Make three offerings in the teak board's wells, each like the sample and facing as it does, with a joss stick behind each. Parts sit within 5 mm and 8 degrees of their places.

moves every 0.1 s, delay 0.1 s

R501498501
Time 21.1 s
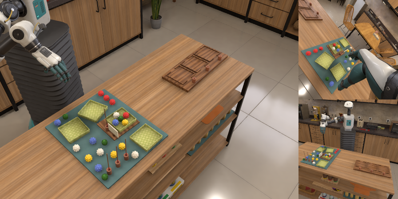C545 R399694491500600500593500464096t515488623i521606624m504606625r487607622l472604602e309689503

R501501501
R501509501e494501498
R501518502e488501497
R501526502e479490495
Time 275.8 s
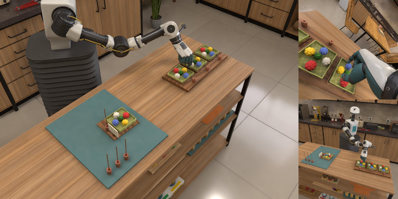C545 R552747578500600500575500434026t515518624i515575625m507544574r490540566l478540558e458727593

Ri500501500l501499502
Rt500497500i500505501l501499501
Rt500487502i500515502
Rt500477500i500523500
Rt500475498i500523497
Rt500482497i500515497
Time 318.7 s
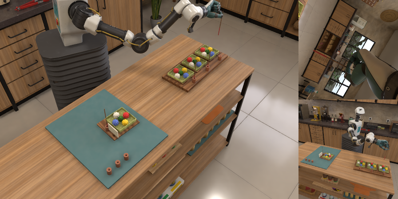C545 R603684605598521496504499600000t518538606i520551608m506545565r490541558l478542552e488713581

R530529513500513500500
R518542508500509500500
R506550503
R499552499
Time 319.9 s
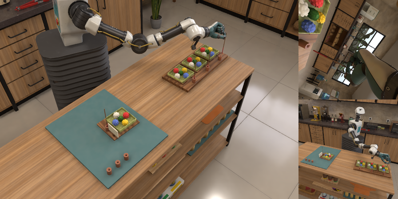C545 R614720608596521481519500598000t518538606i520551608m506545565r490541558l478542552e485722593

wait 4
R498497501
hold
hold
R494500500501500499500
R490503500
R491505500501500499500
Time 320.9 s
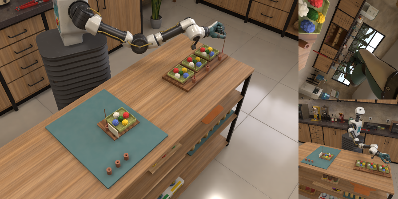C545 R613720608596521481519499598000t518538606i520551608m506545565r490541558l478542552e485723593

R495504500
R498506500
R499509501
R498510501
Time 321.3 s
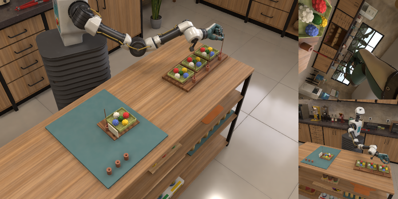C545 R611723608596520482519498598000t518538606i520551608m506545565r490541558l478542552e483726591

R498511501
R498511500
R498510500
R498507500
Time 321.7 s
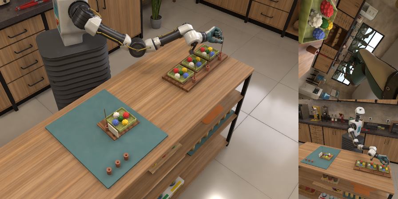C545 R612728608596520482519498598000t518538606i520551608m506545565r490541558l478542552e482727591

R498504501
hold
hold
hold
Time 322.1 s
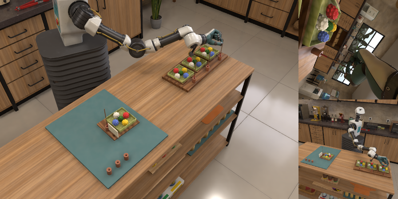C545 R611731608596520482519498598000t518538606i520551608m506545565r490541558l478542552e482728591

R498498500t501503499r500501500
Rt500501499i500499499
R498499500t500499500i500501500r500499500
R498498501t500497500i500503500r500499500
R498495501t500494500i500506500
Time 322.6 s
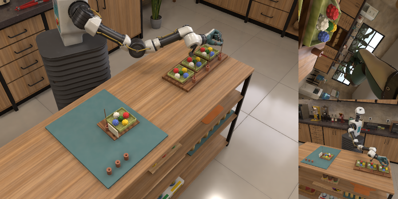C545 R611731608596520482519498598000t518537606i519552608m506545565r490542558l478542552e481728591

R498489501t499484500i498518500m500499504r500500503l500500502
R498481501t498482502i497523499m500500506r500500504l500500503
R498473500t497487500i497518499m500500506r500499503l500498505
R498464500t498494500m500500505r500500502l500499503
